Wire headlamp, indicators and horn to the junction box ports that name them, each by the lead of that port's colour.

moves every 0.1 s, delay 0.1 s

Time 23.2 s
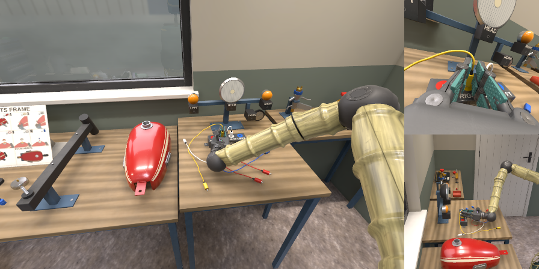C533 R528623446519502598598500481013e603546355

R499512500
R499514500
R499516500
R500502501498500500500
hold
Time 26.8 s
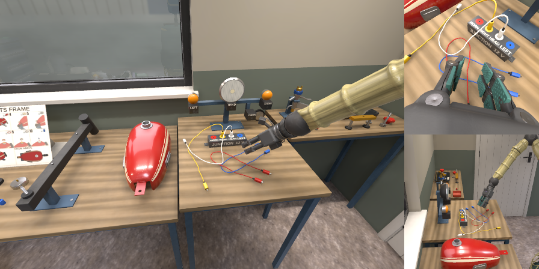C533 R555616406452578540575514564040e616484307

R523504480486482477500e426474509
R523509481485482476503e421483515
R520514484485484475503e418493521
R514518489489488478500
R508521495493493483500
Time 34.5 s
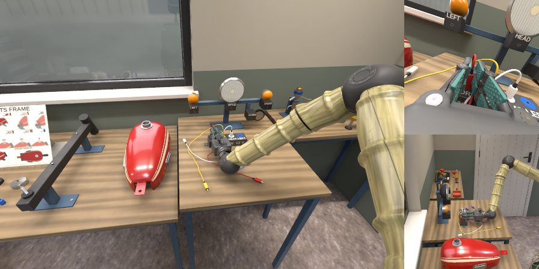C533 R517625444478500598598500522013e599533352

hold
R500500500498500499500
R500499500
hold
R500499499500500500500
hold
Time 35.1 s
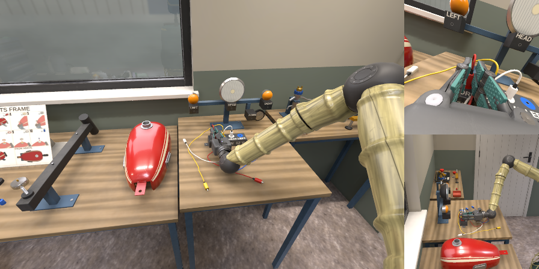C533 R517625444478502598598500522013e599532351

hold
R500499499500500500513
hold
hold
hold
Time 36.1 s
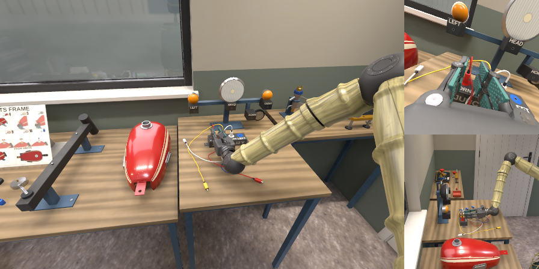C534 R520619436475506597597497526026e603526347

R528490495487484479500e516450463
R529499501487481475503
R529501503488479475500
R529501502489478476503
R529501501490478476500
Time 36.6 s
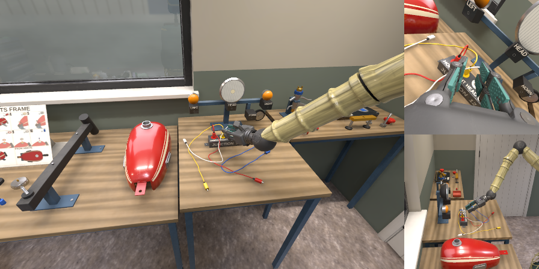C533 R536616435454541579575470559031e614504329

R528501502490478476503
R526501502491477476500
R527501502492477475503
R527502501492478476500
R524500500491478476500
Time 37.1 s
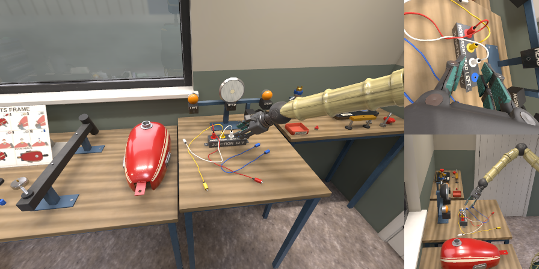C533 R551616436454574549525457587038e634513320

R522500500490477477500
R521501501489476478504
R521502501488475479500e481505520
R520505501487475480500e476505523
R519510500487476480500e469504526
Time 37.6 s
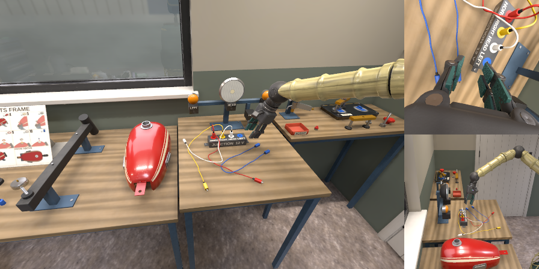C533 R565617436475596516469477592042e632519326

R513517500488480482500e468505525
R507524500492487487500
R502525500496493492500
R501517501
R500509501
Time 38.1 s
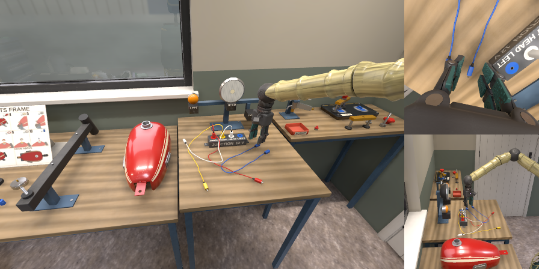C534 R571627436497600497442501582042e619522337

R500503501
hold
hold
hold
hold
R498506500501501499497
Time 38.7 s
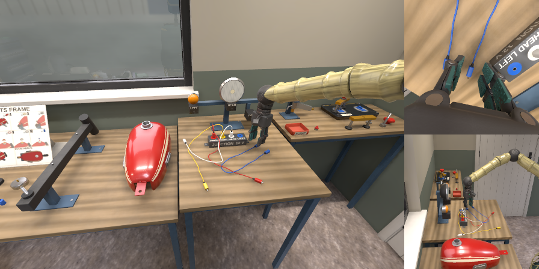C533 R571628437498600497443501582042e618523338

R498512500502501498483
R498518499502501498500e498506504
R498520500
R499517500501501499500
R500512500
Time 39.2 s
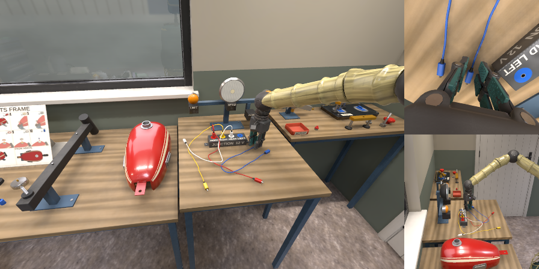C533 R571636437500600499444501583025e617525340

R499506499500500500500
R499503499
hold
R500503499
R500503499500500500490
R500503499499500500490
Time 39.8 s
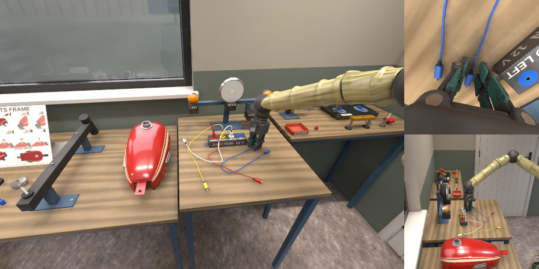C533 R571638437500600500444500583025e617526341

R499503500499500500479
hold
hold
hold
hold
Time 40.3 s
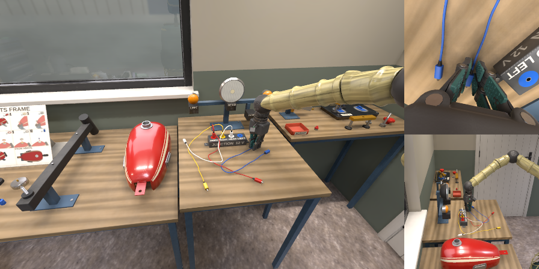C533 R571638437501600500444501583013e616526341

hold
R500489500
R499474500501501502500e507490491
R497458500505506508500e520486481
R495452500509512514500e531484472
R494460501512518518500e536488469
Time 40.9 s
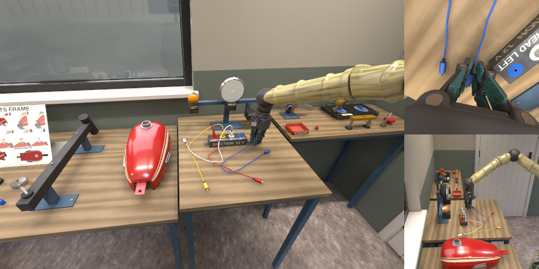C534 R570628437496600503448495585013e620522336

R492474502513522520500e536494469
R491486502513523521500e533499472
R491493501513523522500e530501474
R491497501512523524500e527504477
R491498501511523525500e522505481
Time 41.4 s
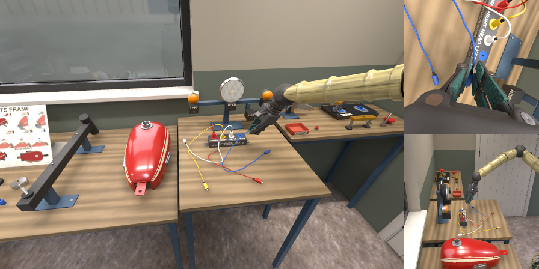C533 R566616438468589533492462592013e637518321

R491499501510522526500e515501485
R490499500509521526500e502492492
R490498501509521526500e489482499
R490499501509522526500e479479506
R490499500509522526500e475483511
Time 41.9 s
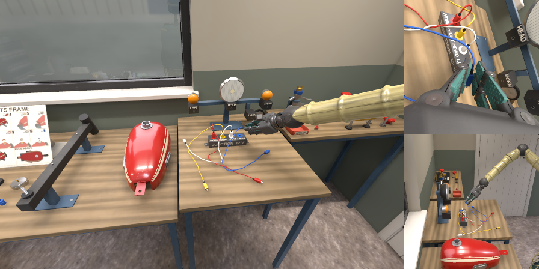C533 R561615439452559565548456576013e641515315

R493499501509522524500e479494515
R492499501510521525500e490509517
R491500502511520526500e500526519
R490501504513518526500e505540522
R489501508513517525500
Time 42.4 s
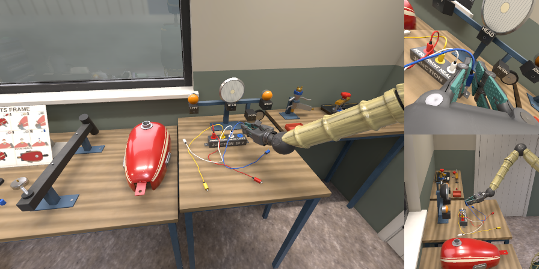C533 R556614439462523590589481542013e634516323

R490503518510512516500
R491506525506507507500
R494507518503504503500
R497508506
R499505500
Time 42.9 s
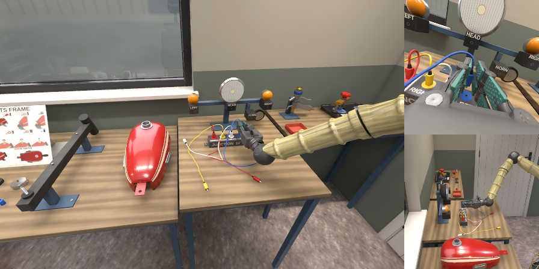C534 R551616447478501598598500522013e630533334

hold
R499500500
hold
hold
hold
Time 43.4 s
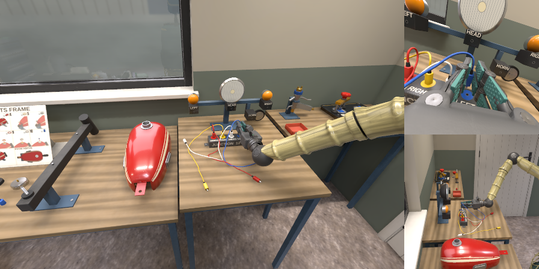C533 R551617448478501598598500522013e630534335

hold
R500501500
R501502500
R503504499
R503505499
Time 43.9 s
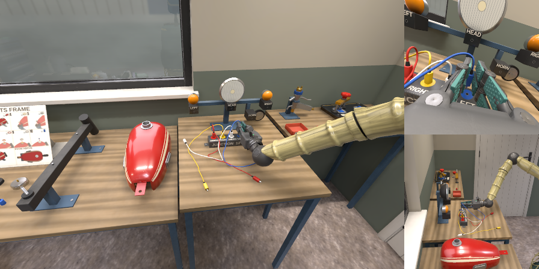C533 R551618448478501598598500522013e630534336

R503505499
R501505500
R500505500
R500505500
R500505500
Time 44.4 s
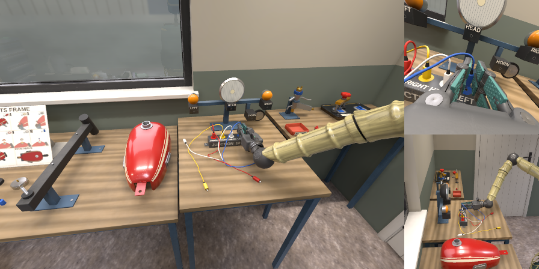C533 R553621448478501598598500522013e631536336

R500505500
R499505499e497500502
R499506498
R499507498
R499509498
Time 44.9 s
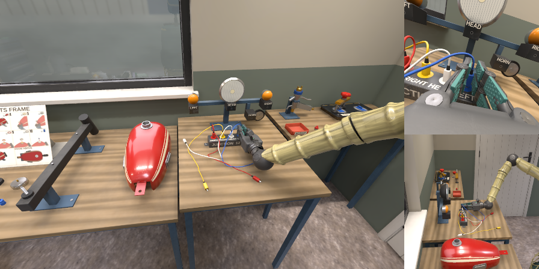C533 R553623448478500598598500522013e630538337

R499510498498499500500
R499512498
R499514499
R499515499
R499515498
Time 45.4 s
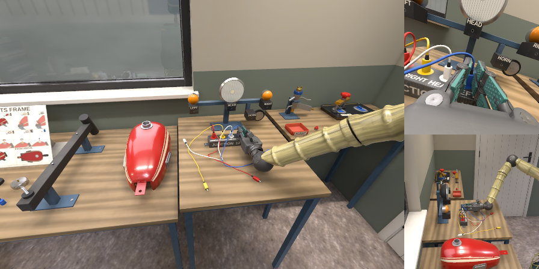C533 R553625448478499598598500522013e630540338

R500501501500500500500
hold
hold
R499501501
hold
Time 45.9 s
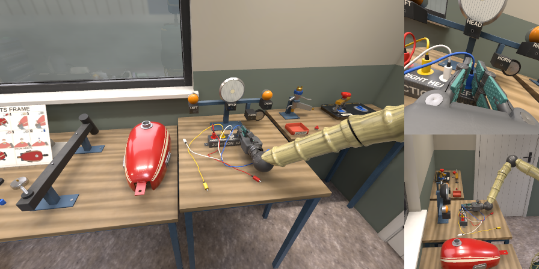C533 R553624448478498597598500522013e630540338

hold
R499500501
R499499501
hold
hold
R499499501500500500513
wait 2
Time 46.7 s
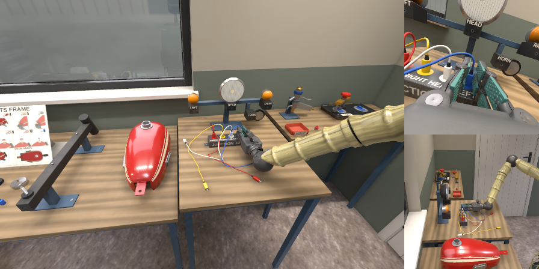C533 R553624448478499598598500522024e630540338

hold
R501496494
R504490484
R502482478499500495500
R495475478497500487500e494459487
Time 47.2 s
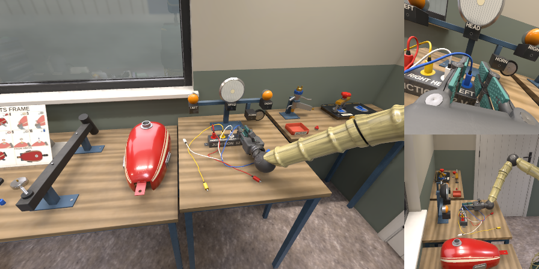C534 R554622443478499598598499522026e632538335

R486477485495499479500e476447493
R478489494493498473500e456445502
R476499501492496469500e441446507
R476501503492495468500e432447506
R476500502492494469500e426450502
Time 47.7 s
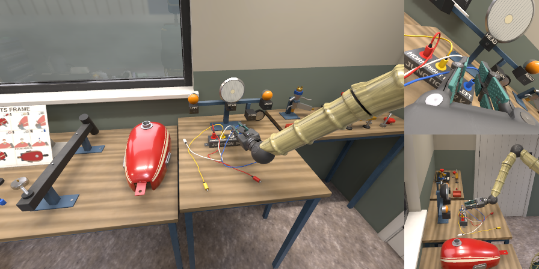C534 R545616439477519595586458529026e616513333

R475500502492492469500e422454499
R476500503492490469500e420459495
R476501502491489470500e419465492
R476501501491488471503e421473490
R476499502491487472500e425479488
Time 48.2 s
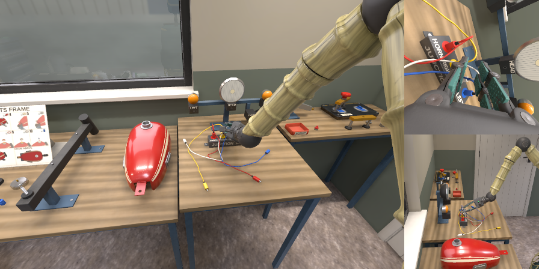C533 R532616440479545587544425550026e576490332

R476500502491485473505e433486488
R476501502491484473500e443492489
R477501501491482474500e455496491
R477501501491481476500
R477500501490480477504
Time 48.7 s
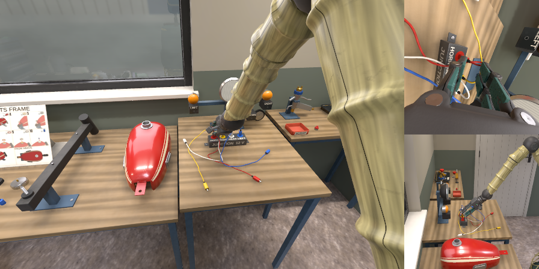C533 R519616441484568572485427566031e543483327

R476500502490478478500
R477500502490477479500
R477501501490477481500
R476501501489476482504
R476501501489474483500
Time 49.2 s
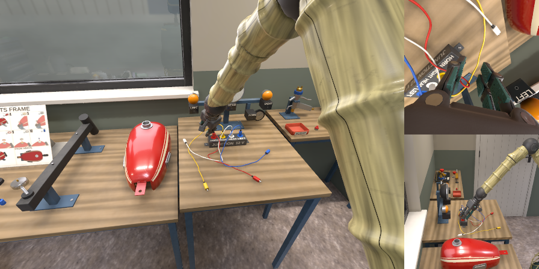C533 R506616442489585551433456560038e540485328

R477501502489474485500
R477501502488473487500
R476500501488473488503
R477501501488472489500
R477501501488472491500e507533524
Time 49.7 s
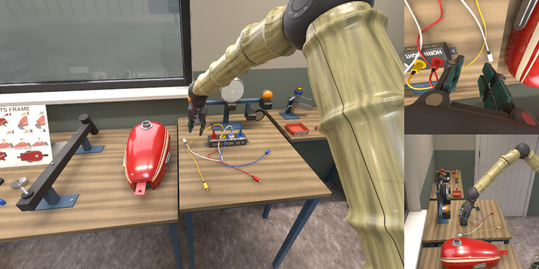C533 R493617442495596526403488522042e550496339

R478501501487471492500e502535523
R478503501487471493500e494537522
R478508501487471495500e488540521
R483516500489476497500
R491526500493486499500
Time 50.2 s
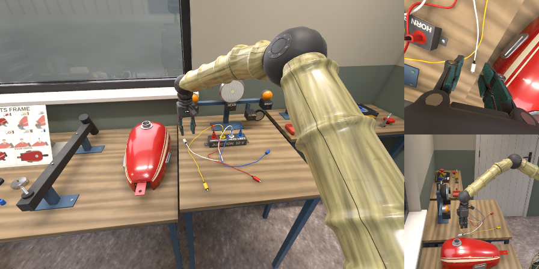C533 R482619443501600500405501469042e549516351

R496526500497494500500
R497517501
R498507501
R499503500
hold
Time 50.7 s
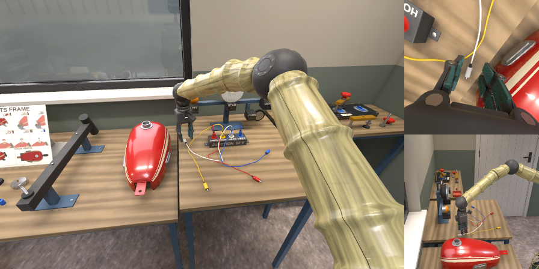C533 R480628444501600496408500461042e545526356

hold
hold
R500505501498501499497
R500511502496501498482
R499518503495500497500
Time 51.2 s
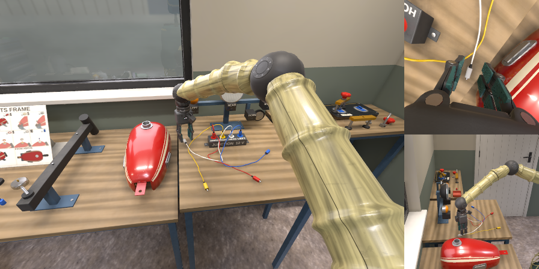C533 R480630444502600494408500462033e544528356

R500520502495500498500
R500517500
R500511500
R500505500
R500505500
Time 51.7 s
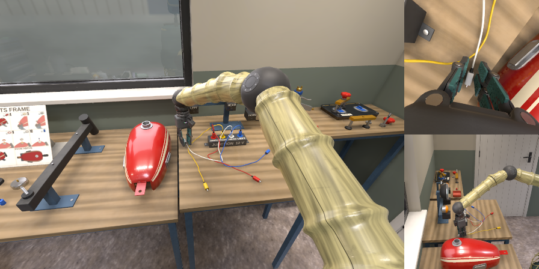C533 R480638445504599489408500462024e540537359

hold
R500505500499500500476
hold
R499505499499500500500
hold
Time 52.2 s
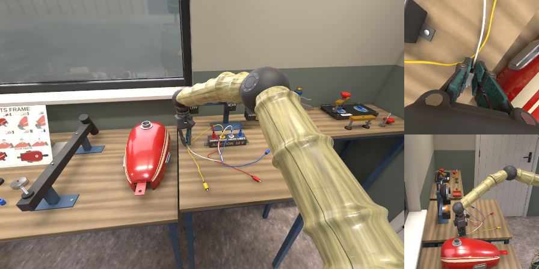C533 R480638445505599489407500462013e540536359

R499505499
hold
hold
R499491499e505497499
R500477500501500503500
R509465502508501512500
